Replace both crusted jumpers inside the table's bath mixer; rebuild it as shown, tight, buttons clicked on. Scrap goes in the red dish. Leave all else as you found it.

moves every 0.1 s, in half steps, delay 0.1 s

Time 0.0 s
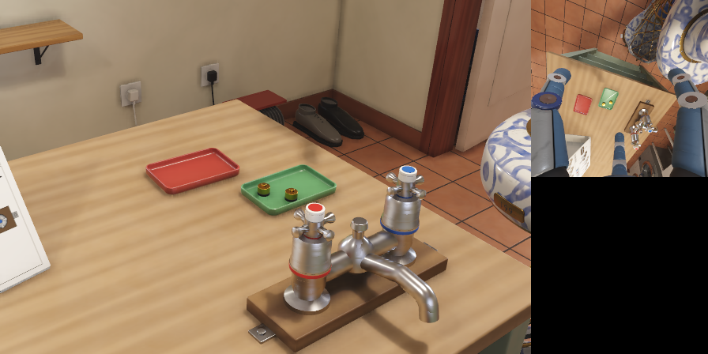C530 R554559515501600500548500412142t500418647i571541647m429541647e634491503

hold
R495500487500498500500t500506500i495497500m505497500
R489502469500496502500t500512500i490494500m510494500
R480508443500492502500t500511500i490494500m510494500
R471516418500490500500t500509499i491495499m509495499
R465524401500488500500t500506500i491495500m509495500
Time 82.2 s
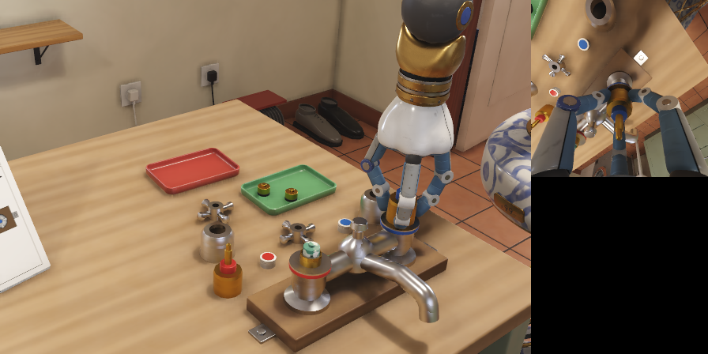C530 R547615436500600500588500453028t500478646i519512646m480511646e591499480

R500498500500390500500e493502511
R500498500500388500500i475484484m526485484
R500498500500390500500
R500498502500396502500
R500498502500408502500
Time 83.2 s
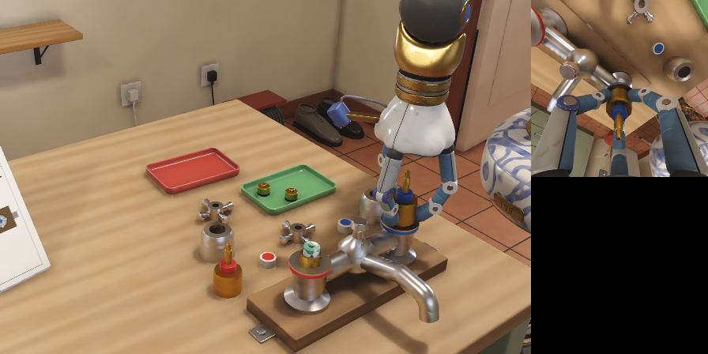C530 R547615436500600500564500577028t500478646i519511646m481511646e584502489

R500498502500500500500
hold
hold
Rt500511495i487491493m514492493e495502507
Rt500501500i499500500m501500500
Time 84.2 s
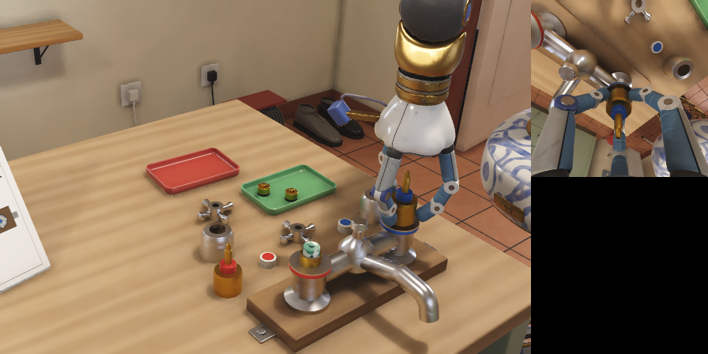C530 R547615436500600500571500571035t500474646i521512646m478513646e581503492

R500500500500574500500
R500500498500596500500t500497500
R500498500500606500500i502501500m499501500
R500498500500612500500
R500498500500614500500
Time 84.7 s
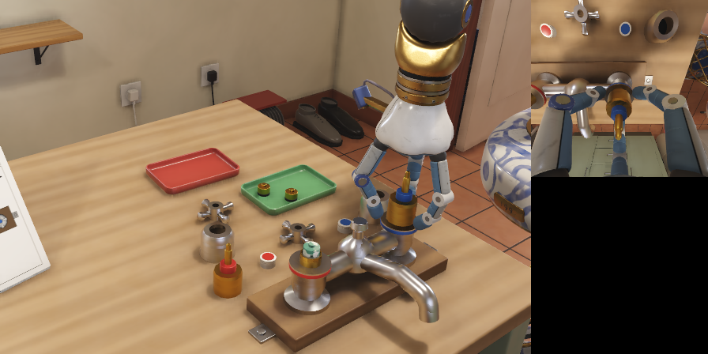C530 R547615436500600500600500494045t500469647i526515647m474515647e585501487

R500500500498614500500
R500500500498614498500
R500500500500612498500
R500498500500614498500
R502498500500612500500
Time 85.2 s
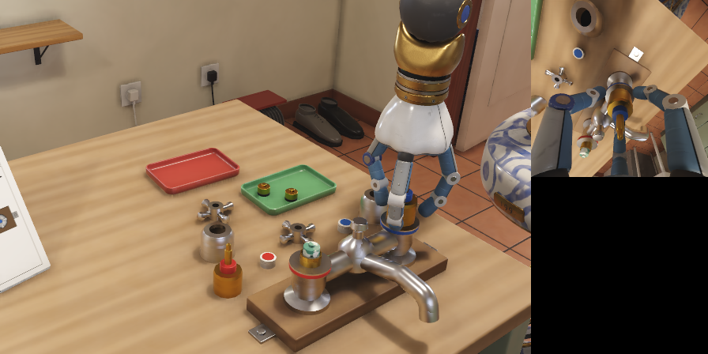C530 R547615436500600500546500411045t500469647i526515647m474516647e589500482

R500500500500614500500
R500500500500612500500
R500500500500612500500
R500500500500614500500
R500500500498614498500
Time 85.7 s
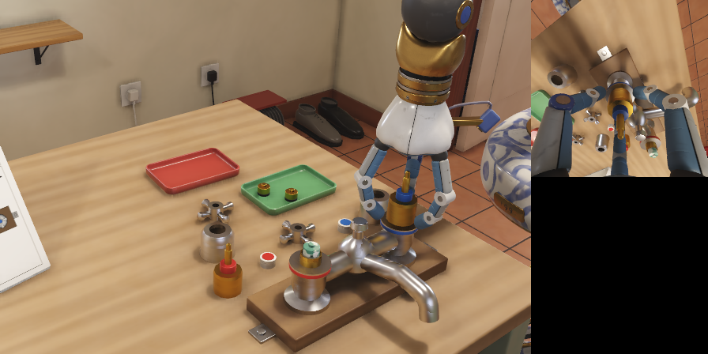C530 R547615436500600500448500415045t500469647i526515647m474516647e593499477

R500500500498612498500
R500498500500614500500
R500498500500612500500
R500500500500614500500
R500500500500614500500
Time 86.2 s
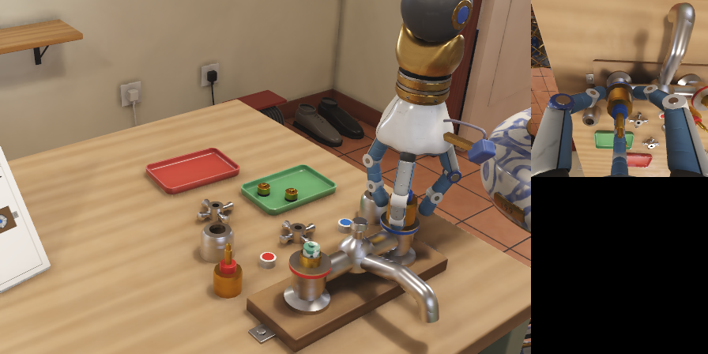C530 R547615436500600500400500500045t500469647i526515647m474516647e596499474

R500500500500614500500
R500500500498612500500
R500500500498612500500
R500500500500614500500
R502500500500614498500
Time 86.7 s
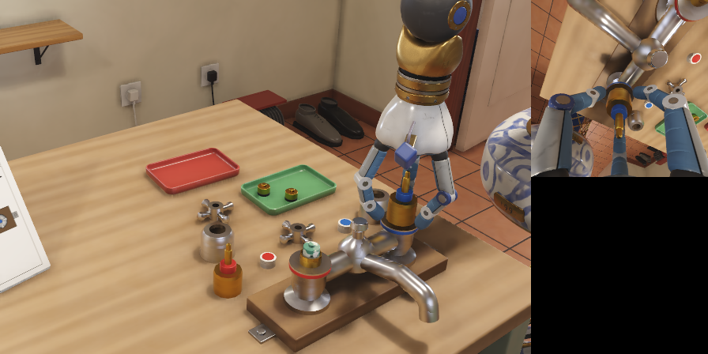C530 R547615436500600500449500586045t500469647i526515647m474516647e599499470

R502500500500612500500
R500498500500614500500
R500498500500614500500
R500500500500612500500
R500500500500604500500
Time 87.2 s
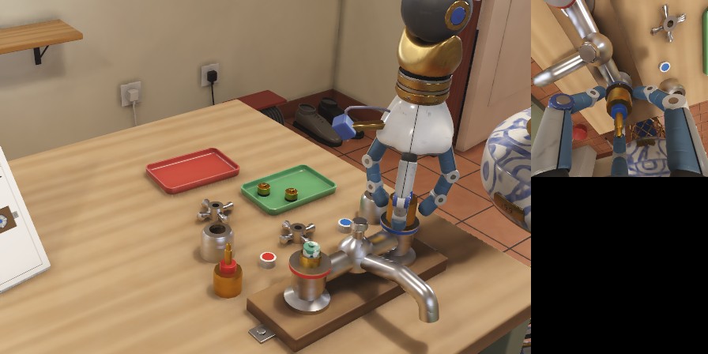C530 R547615436500600500547500588045t500469647i526515647m474516647e603500465

R500500500500592500500
R500500500500572500500e515506478
R500500500500550500500e519508474
R500500500500526500500
R500500500500510500500
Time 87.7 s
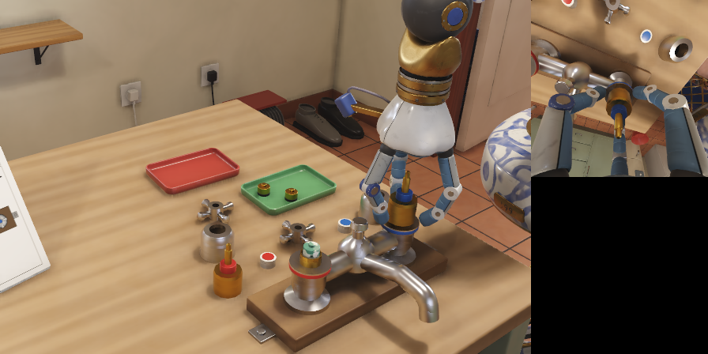C530 R547615436500600500587500548045t500469647i526515647m474516647e606501460

hold
hold
Rt500503500i498499500m503498500
R500500500500498500500t500505500i496498500m505497500e505502493
Rt500505500e505502493
R500498500500498500500t500505500i496498500m505497500
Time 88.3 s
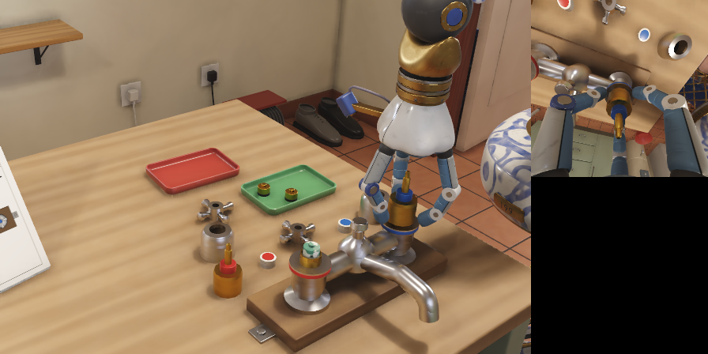C530 R547615436500600500588500548039t500473647i524514647m477514647e607501459

Rt500505500i496497500m505497500
R500500502500496500500t500501500i496497500m505497500
R500500500500484500500t500500499i498499500m500499499
R500500500500468500500t500507497i494496497m508495496
R500500500500444500500t500514495i488493494m515492493
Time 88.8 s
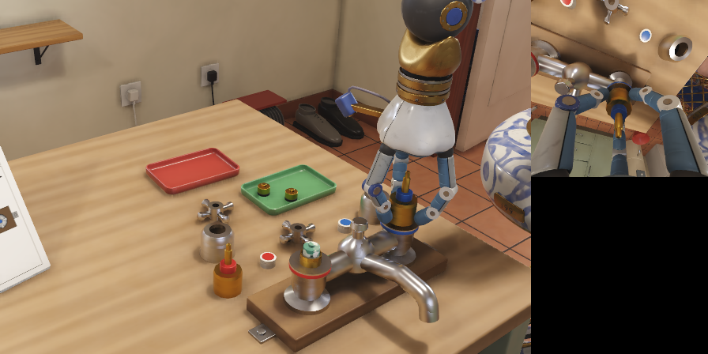C530 R547614436500600500583500555033t500474647i521513647m479512647e606501460

R500500500500424500500t500512496i488492494
R500498500500404500500t500512496i488491494m515493493
R500498500500394500500t500513495i487489493m517492492
R500498502500388502500t500514494i485488492m518492491
R500498502500386502500t500514494i484488491m519491490
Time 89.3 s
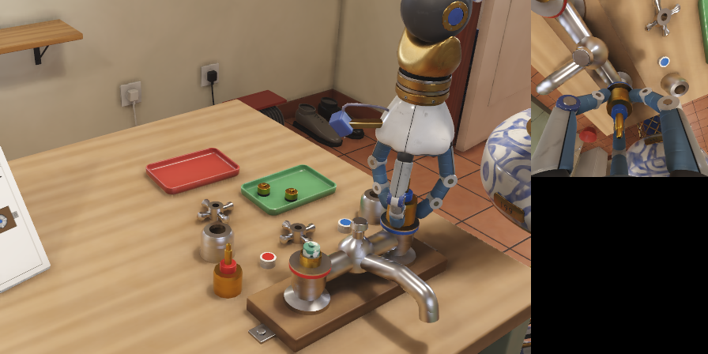C530 R547615436500600500520500598030t500477647i520513646m480511647e603500465

R500498500500388500500
R500498500500388500500m519491491
R500498500500386500500
R500498500500388500500
R500498500500386500500
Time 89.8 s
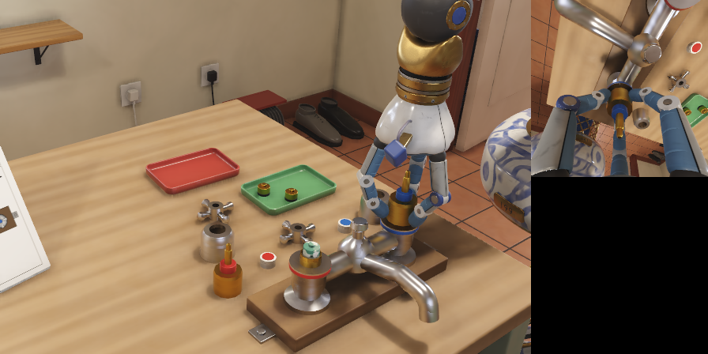C530 R547615436500600500426500568030t500477646i520512646m481511646e600499469

R500498500500386502500
R500498500500386502500
R500498500502388500500
R500498500502388500500
R500498500500386500500
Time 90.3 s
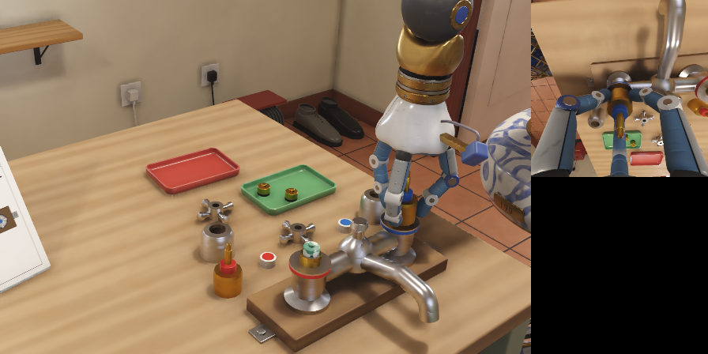C530 R547614436500600500404500473030t500477646i520512646m481511647e597499473

R500498500500386500500i484487491m519491491
R500498500500386500500
R502498500500388500500
R502498500500388500500
R502498500500388502500
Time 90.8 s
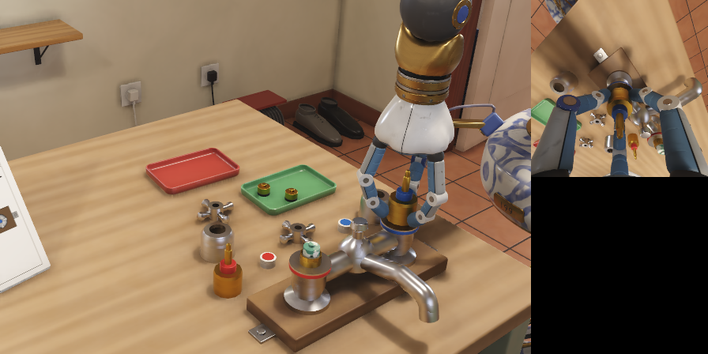C530 R547614436500600500473500404030t500477646i520512646m481511647e594499477

R502498502500386502500
R502498502500386500500
R502500502502388500500
R502498502502386500500
R502498502500388500500
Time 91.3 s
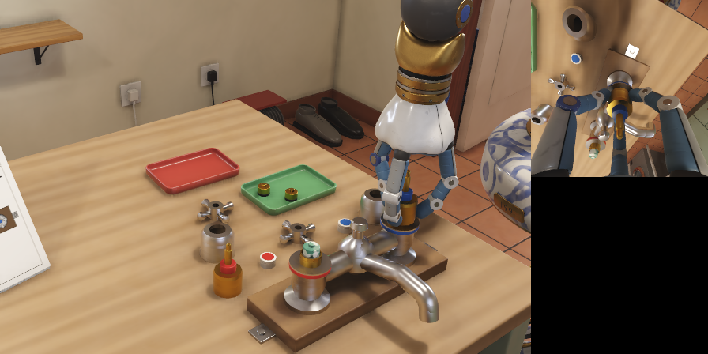C530 R547614436500600500568500427030t500477646i520512646m480511647e591499481

R500500502500388500500
R500498502500386500500
R500498502500386500500
R500500502500388500500
R500500502500396502500
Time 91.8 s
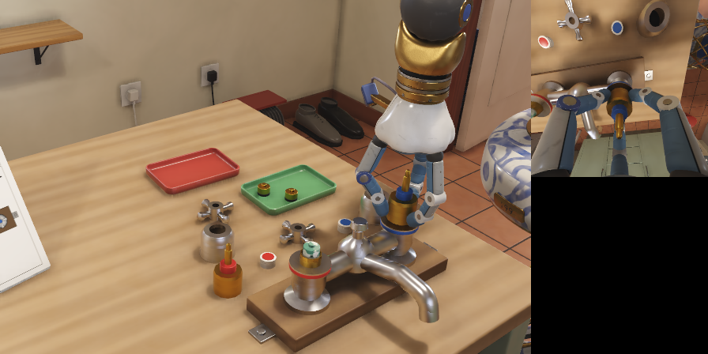C530 R547614436500600500598500520030t500477646i520512646m480511647e586501486

R500498502500408502500i485487491m520492490
R500500502500428500500
R500500502500450500500e479510524
R500498502500474500500
Rt500512495i487488492m516493492
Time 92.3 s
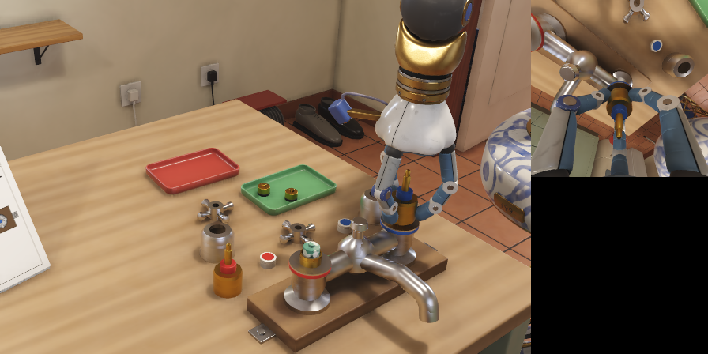C530 R547614436500600500564500577030t500477646i520512646m481511647e582502491

Rt500514494i485488491m518492491
Ri484487491m519492491
Rt500511496i488490494m514494494
Rt500504499i496497498m505498498
R500500502500504500500t500499500i501500500m499500500e493504507
R500500502500512500500t500499500i501501500m499501500e491506511
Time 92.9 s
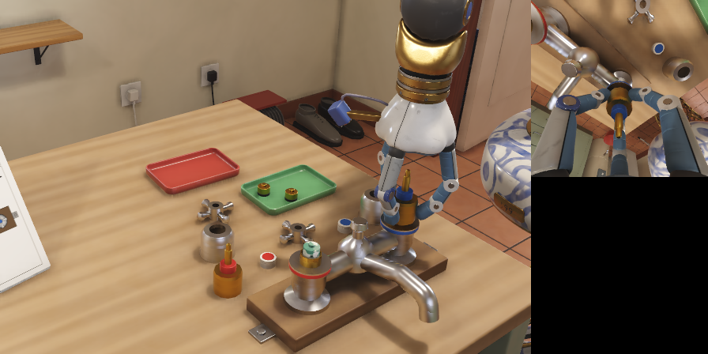C530 R547614436500600500564500577032t500476647i521512646m480512647e582503492

R500500502500526500500t500498500i501501500m499501500
R500500500500552500500i502501500m499501500
R500500500500576500500t500495499i505503500m495503499
R500500500500594500500i504502500m494503499
R500498500500606498500t500497500i503502500m496502500
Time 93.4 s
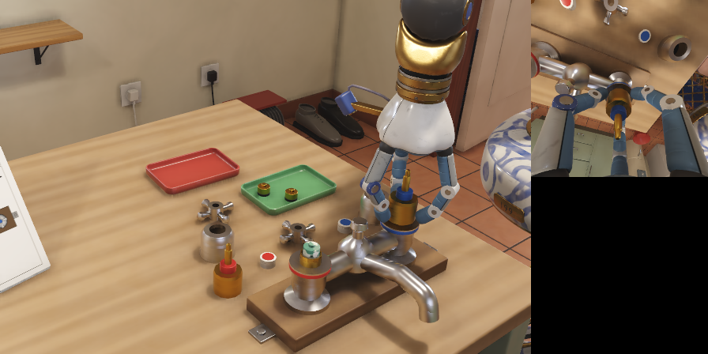C530 R547614436500600500594500534042t500470646i525514646m475515646e584502489

R500498498500612498500
R500498500500612500500
R500500500500612500500
R500500500500614500500
R500500500500614500500
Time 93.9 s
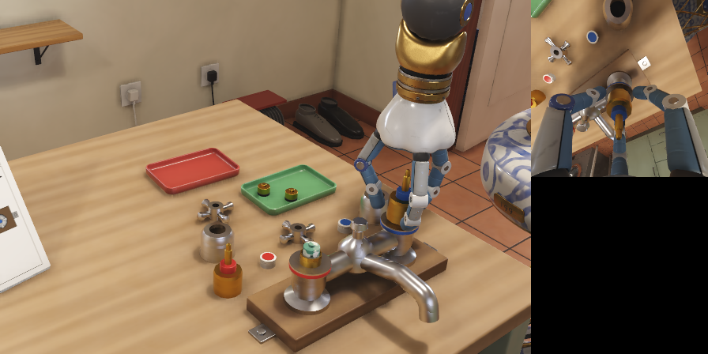C530 R547614436500600500578500438045t500470647i526515647m473516647e589500484

R500500500500614500500
R500498500498614498500
R500498500498612498500
R500500500500612500500
R500500500500614500500
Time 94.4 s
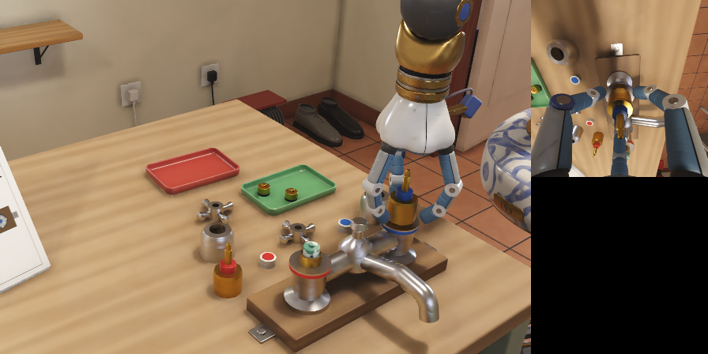C530 R547614436500600500487500401045t500470647i526515647m473516647e592499479

R500500500500614500500
R500500500500614498500
R500500500500612498500
R500500500498614500500
R500498500498614500500
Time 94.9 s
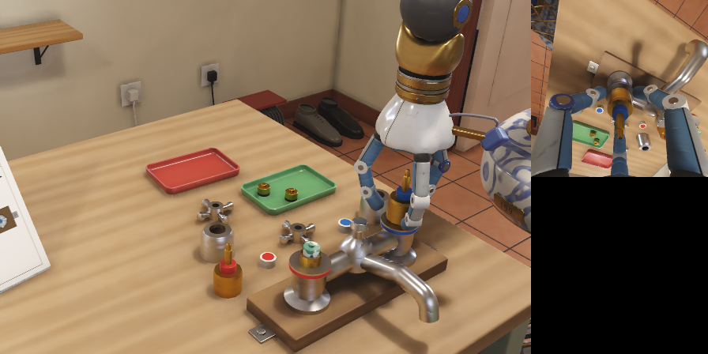C530 R547614436500600500408500460045t500470647i526515647m473516647e595499475

R500498500500614500500
R500500500500612500500
R500500500500612500500
R500500500500614500500
R500500500500614500500
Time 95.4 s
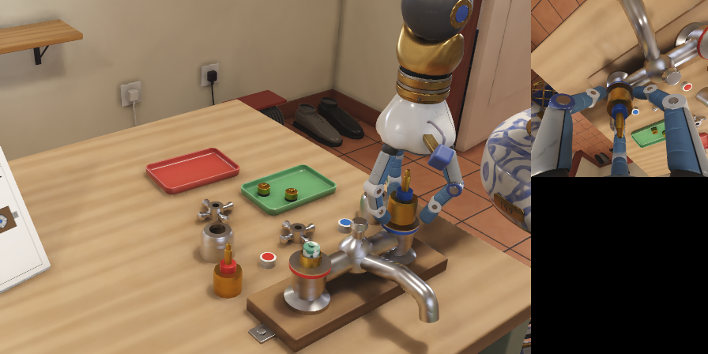C530 R547614436500600500418500558045t500470647i526515647m473516647e598499471

R500500500498614500500
R500500500498614500500
R500500500500614498500
R500500500500614498500
R500500500500614500500
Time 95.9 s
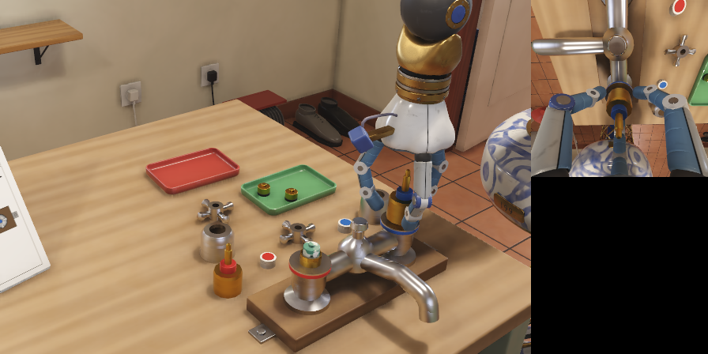C530 R547614436500600500508500600045t500470647i526515647m473516647e601500467

R502498500500612500500
R500498500500604500500
R500500500500592500500
R500500500500572500500
R502500500500552500500e515506478
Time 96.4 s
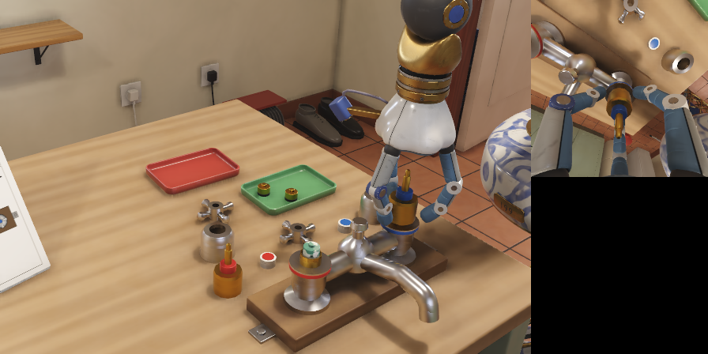C530 R547614436500600500581500558045t500470647i526515647m473516647e604500463

R500500500500526500500
hold
hold
R500500502500500500500
Rt500503500i498499500m503498500
Rt500506500i496498500m505497500
